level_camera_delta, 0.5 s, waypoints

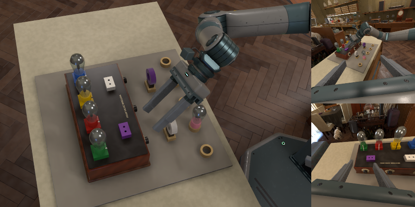R 54 786 500, -64 64 -43, -32 29 90, 75. L 436 646 364, -68 42 60, 66 0 75, 128. Camera 949, 6 82 57, 100 -8 0

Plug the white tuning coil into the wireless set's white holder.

R571534539486499487503 L500500499500500500500
